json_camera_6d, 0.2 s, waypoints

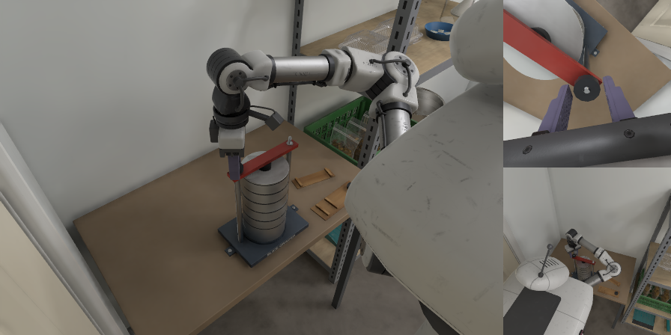R -35 -2 765, 2 74 68, -2 68 -74, 41. Base. Camera 809, -2 -73 -68
{"arm": {"position": [-0.035, -0.002, 0.765], "rotation": [1.000, -0.002, -0.024, -0.016, 0.676, -0.737], "gripper": 0.041}, "base": [0.000, 0.000, 0.000]}

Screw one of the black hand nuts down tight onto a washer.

{"arm": {"position": [-0.035, -0.002, 0.765], "rotation": [0.902, -0.300, 0.311, 0.432, 0.602, -0.672], "gripper": 0.041}, "base": [0.000, 0.000, 0.000]}
